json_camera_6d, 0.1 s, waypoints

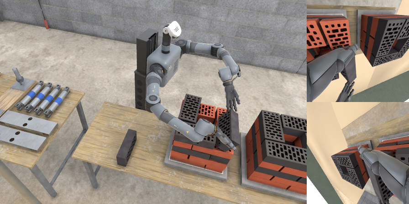R 467 180 1182, 96 -24 11, 16 86 48, 28, tips 58 103 74, 33 143 97, 6 153 101, -22 143 99. L 554 6 1367, 36 65 -67, 2 -72 -69, 28, tips 58 -103 74, 33 -142 97, 6 -153 101, -22 -146 95. Base. Camera 1455, 5 -69 -72
{"right": {"position": [0.467, 0.180, 1.182], "rotation": [0.216, 0.447, -0.868, 0.159, 0.861, 0.483], "gripper": 0.028, "thumb": [0.058, 0.103, 0.074], "index": [0.033, 0.143, 0.097], "middle": [0.006, 0.153, 0.101], "ring": [-0.022, 0.143, 0.099]}, "left": {"position": [0.554, 0.006, 1.367], "rotation": [0.934, -0.235, 0.269, 0.017, -0.724, -0.690], "gripper": 0.028, "thumb": [0.058, -0.103, 0.074], "index": [0.033, -0.142, 0.097], "middle": [0.006, -0.153, 0.101], "ring": [-0.022, -0.146, 0.095]}, "base": [0.000, 0.000, 0.000]}

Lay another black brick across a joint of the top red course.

{"right": {"position": [0.525, 0.184, 1.193], "rotation": [0.223, 0.541, -0.811, 0.206, 0.787, 0.582], "gripper": 0.028, "thumb": [0.058, 0.103, 0.074], "index": [0.033, 0.143, 0.097], "middle": [0.006, 0.153, 0.102], "ring": [-0.019, 0.118, 0.118]}, "left": {"position": [0.600, 0.028, 1.346], "rotation": [0.917, -0.218, 0.334, 0.032, -0.795, -0.606], "gripper": 0.029, "thumb": [0.058, -0.103, 0.074], "index": [0.033, -0.142, 0.096], "middle": [0.006, -0.152, 0.102], "ring": [-0.018, -0.116, 0.118]}, "base": [0.000, 0.000, 0.002]}
